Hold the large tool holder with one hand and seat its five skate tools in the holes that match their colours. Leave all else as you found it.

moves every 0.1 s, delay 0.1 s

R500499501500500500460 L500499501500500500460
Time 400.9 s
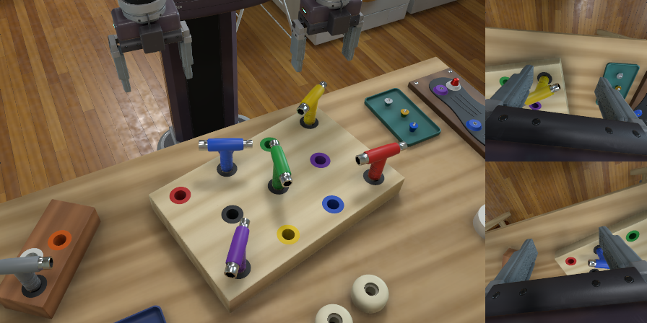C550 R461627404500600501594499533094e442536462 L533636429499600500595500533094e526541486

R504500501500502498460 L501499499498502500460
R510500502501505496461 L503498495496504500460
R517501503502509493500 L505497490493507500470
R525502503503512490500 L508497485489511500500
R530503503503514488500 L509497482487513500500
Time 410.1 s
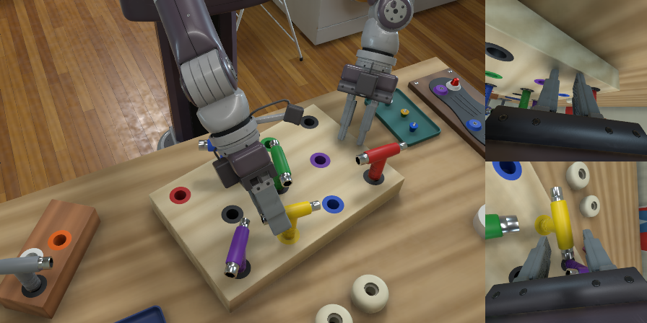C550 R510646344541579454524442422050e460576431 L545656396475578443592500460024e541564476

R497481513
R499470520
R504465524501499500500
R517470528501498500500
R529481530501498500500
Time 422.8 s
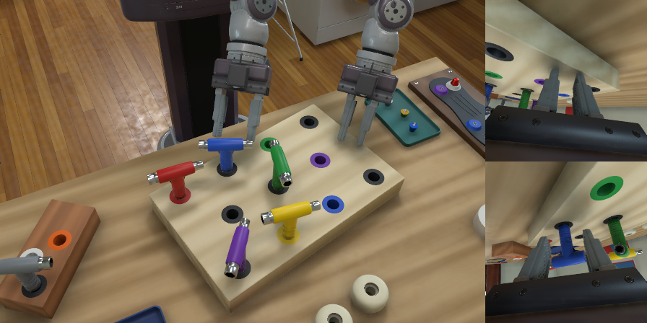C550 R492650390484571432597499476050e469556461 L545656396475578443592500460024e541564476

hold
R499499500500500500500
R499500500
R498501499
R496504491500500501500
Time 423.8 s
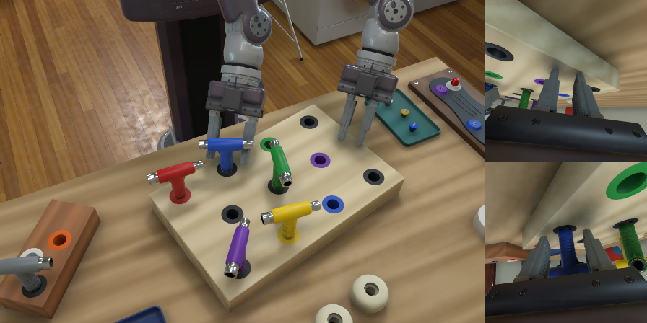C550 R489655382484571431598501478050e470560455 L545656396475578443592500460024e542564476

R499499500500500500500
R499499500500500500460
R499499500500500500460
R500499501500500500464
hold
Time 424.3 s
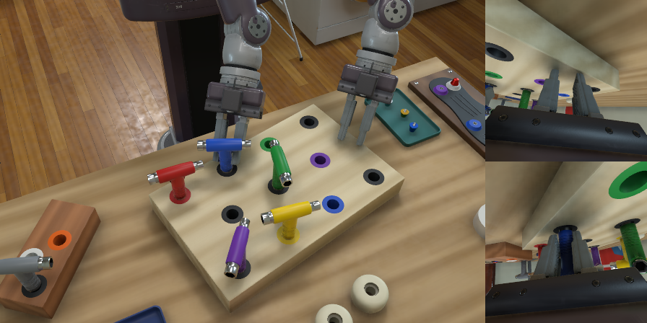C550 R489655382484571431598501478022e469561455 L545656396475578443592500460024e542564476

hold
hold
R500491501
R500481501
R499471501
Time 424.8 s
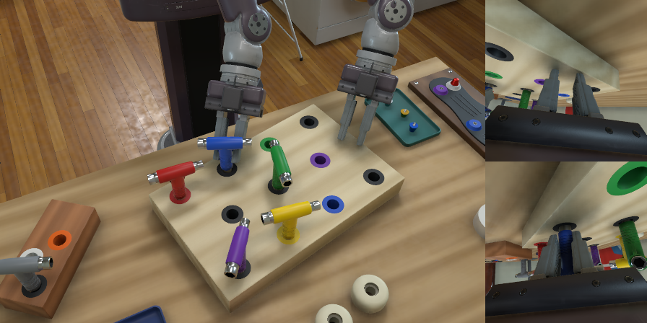C550 R489653382484571431598501478021e469560455 L545656396475578443592500460024e542564476

R500465500
R501459500500498500500
R503455499500495500500
R511451495500492500500
R521452490500490500500
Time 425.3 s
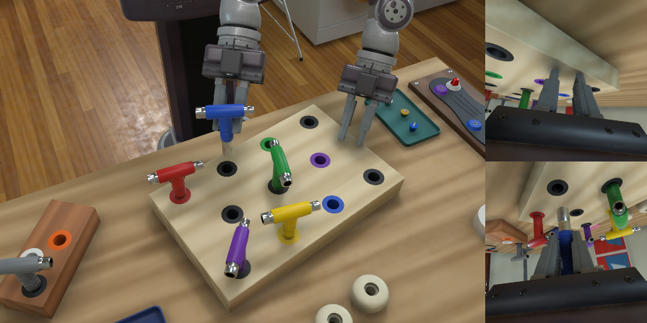C550 R491634381488571431599501483021e464549461 L545656396475578443592500460024e542564476

R535465484500489500500
R546480479499489500500
R552492477499488500500
R554497477499487499500
R553503477499487499500
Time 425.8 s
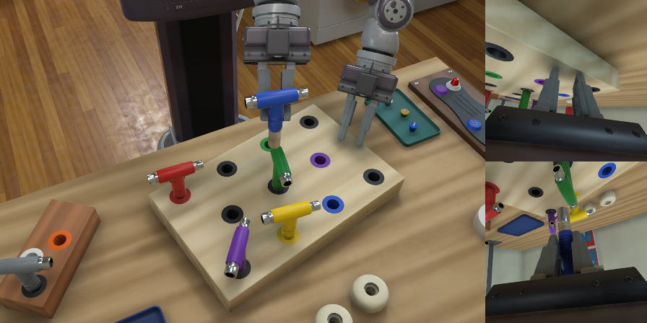C550 R512622372501572430600501503021e467549459 L545656396475578443592500460024e541564476

R551510478499487499500
R541525483499488499500
R529539488498489499500
R516542493498491499500
R507536497499493499500
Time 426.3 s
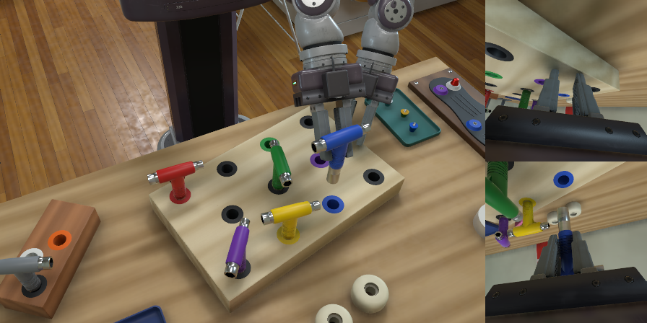C550 R533634363516571431597501523021e478565450 L545656396475578443592500460024e541564476

R502526500500495499500
R500518501
R499509502500499500500
hold
hold
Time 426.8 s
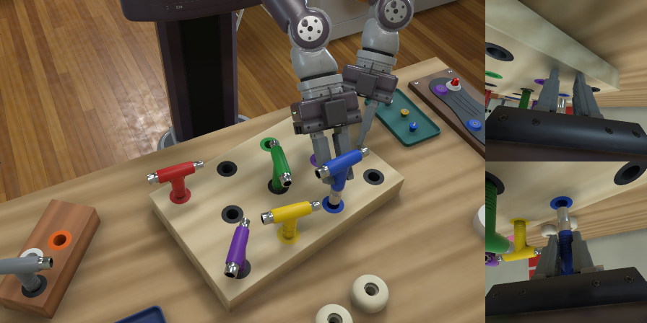C550 R535644363520571432596500529021e480572447 L545656396475578443592500460024e541564476

hold
hold
hold
R498500500
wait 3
R499502501
R500505501499500501500
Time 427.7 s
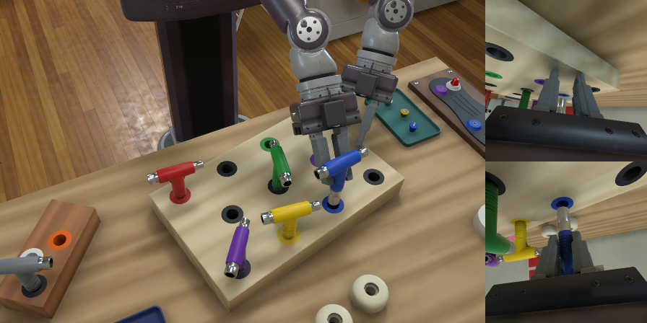C550 R534645363520571432596500529021e480572447 L545656396475578443592500460024e541564476

R500508501
R500508501
R500505501
hold
hold
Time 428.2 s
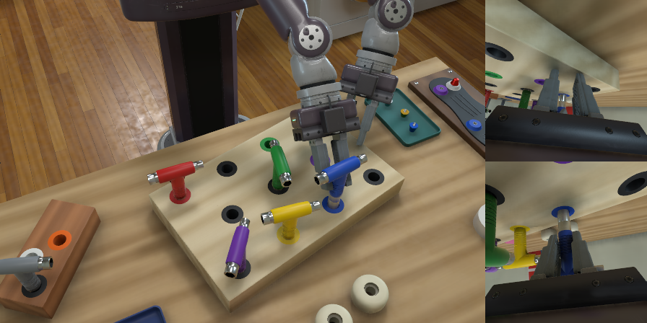C550 R535648363520570432596501529021e481575447 L545656396475578443592500460024e541564476

hold
R499505500
R499511500
R499515500499500500500
R500514501
R499511501
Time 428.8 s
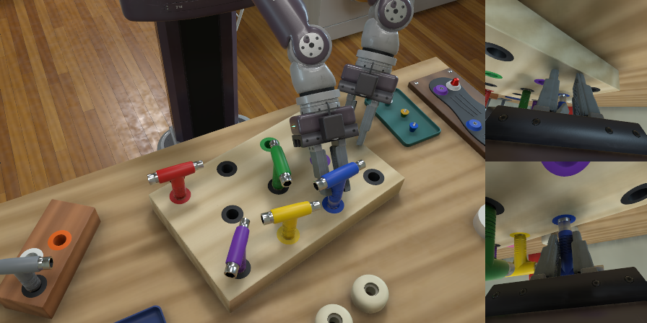C550 R535652363519570432596502529021e481577446 L545656396475578443592500460024e541564476

R499505500500499500529
R499501500
R499500501500500500500
hold
hold
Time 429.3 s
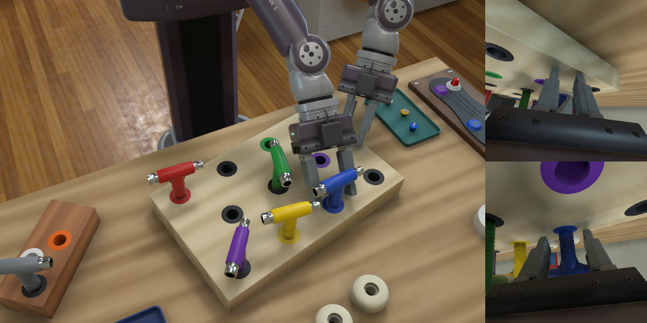C550 R534656362520570431596502529050e481580445 L545656396475578443592500460024e541564476

hold
R497496510
R495490519
R492478526503501500500
R489470528506502501500
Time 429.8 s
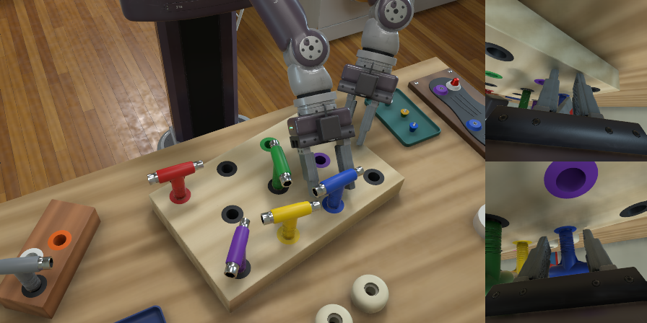C550 R534654366520570431596502529050e481576448 L545656396475578443592500460024e541564476

R484463526509503502500
R479462520511504502500
R470468507512504502500
R463478494512504503500
R464490487510503502500
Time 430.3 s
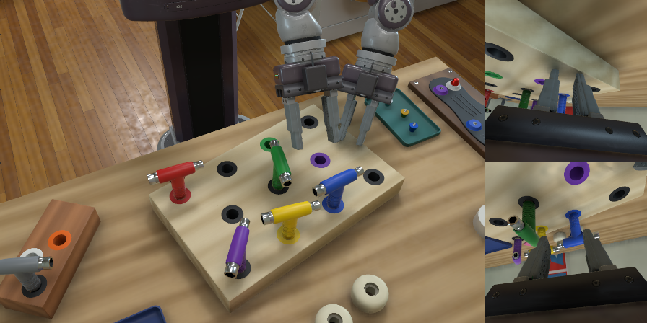C550 R525637376515580441597500525050e474557454 L545656396475578443592500460024e542564476

R471500488508502502500
R482506492
R490508496503501501500
R496506499
hold
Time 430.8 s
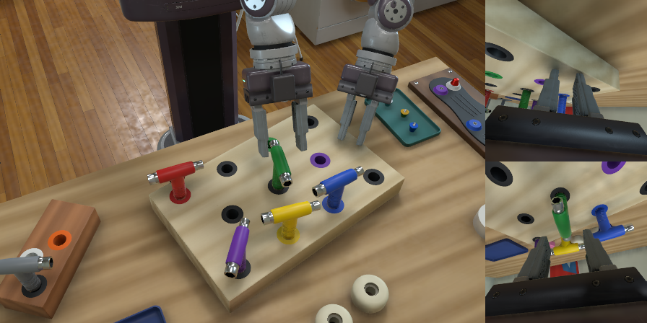C550 R513637371511586451598500522050e468556449 L545656396475578443592500460024e542564476

R499499500
hold
R499502500
R500517501
R501532501
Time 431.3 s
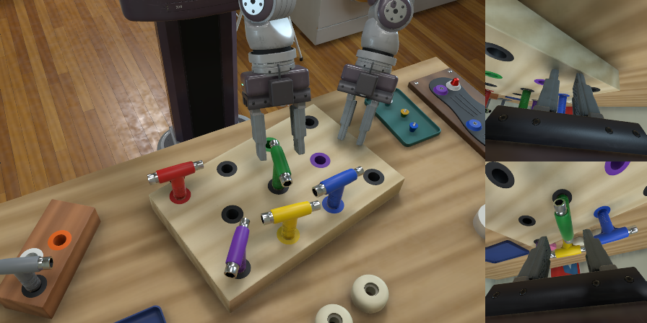C550 R512638371511587451598500521050e468557449 L545656396475578443592500460024e541564476

R501536501
R500528500
R499520501
R499512501
R500506501
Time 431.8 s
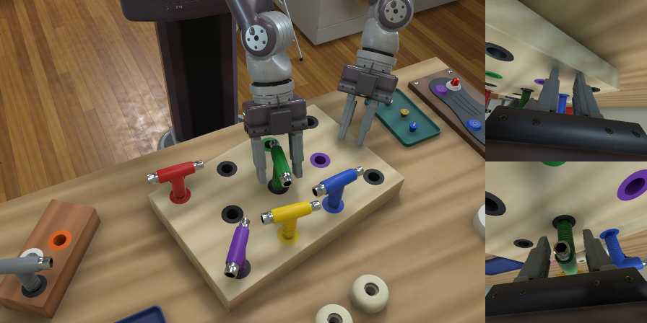C550 R512653371510587451598500521050e471564445 L545656396475578443592500460024e541564476

hold
hold
R499499501500500500460
R499499500500500500460
R499499500500500500460
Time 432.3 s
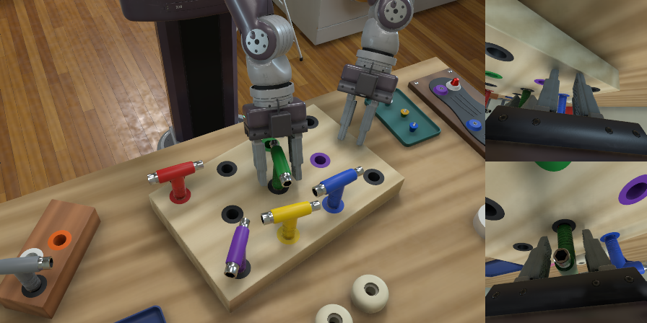C550 R513654371510587451598500521033e471565445 L545656396475578443592500460024e541564476

R499499500500500499474
hold
hold
R500499501
hold
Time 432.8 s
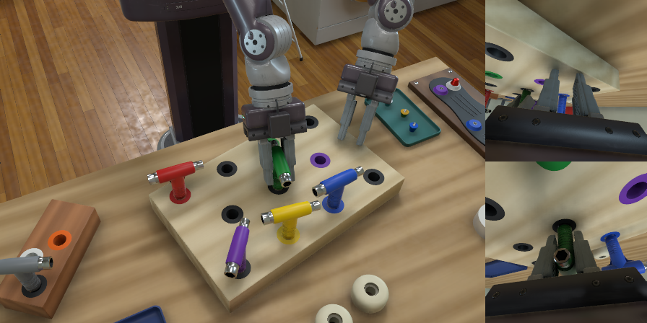C550 R512654371511587452598499521026e471565445 L545656396475578443592500460024e541564476

hold
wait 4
R500499501
hold
hold
R500491501500500500500
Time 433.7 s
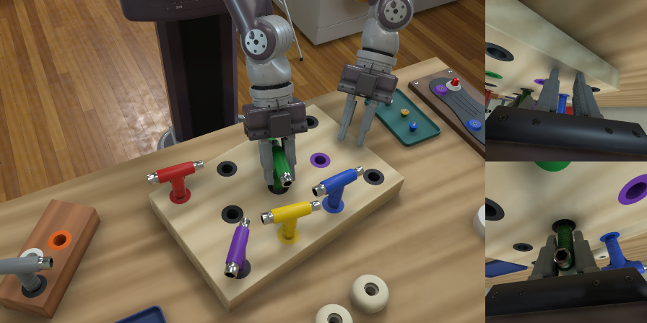C550 R513654371511587451598500521026e471565445 L545656396475578443592500460024e541564476

R500481501
R500471501
R499466503
R498469514
R497476527
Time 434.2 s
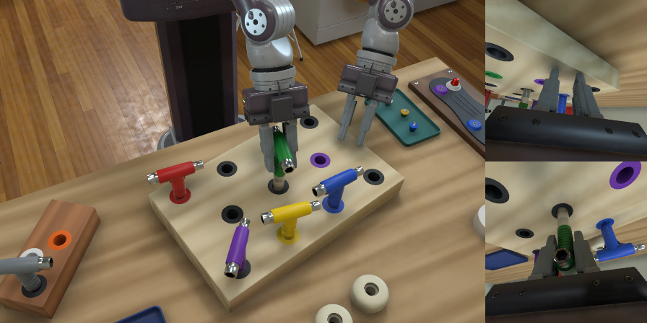C550 R513644371511587451598500521026e469560448 L545656396475578443592500460024e541564476

R495487540
R494496547
R494505543
R495510533e500490513 Le500503499
R497513520
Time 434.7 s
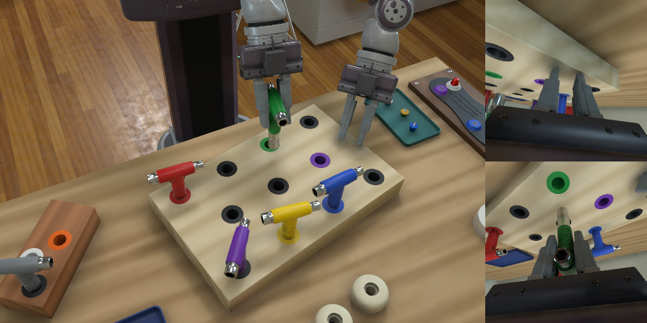C550 R510639390511586451598500521026e466548460 L545656396475578443592500460024e542564476

R499512510
R499508505
hold
hold
hold
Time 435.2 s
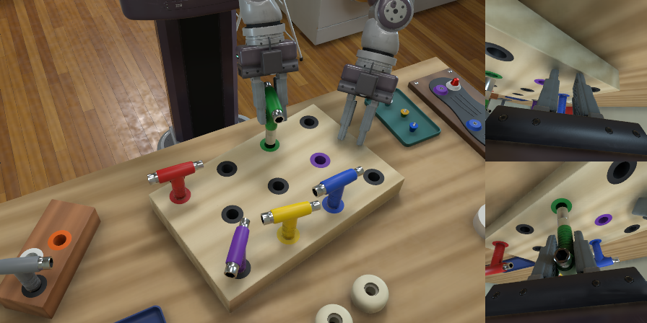C550 R510643395511587451598500521026e467547461 L545656396475578443592500460024e541564476

R499502500
R499505500
R499507500
R499508500
R499505500
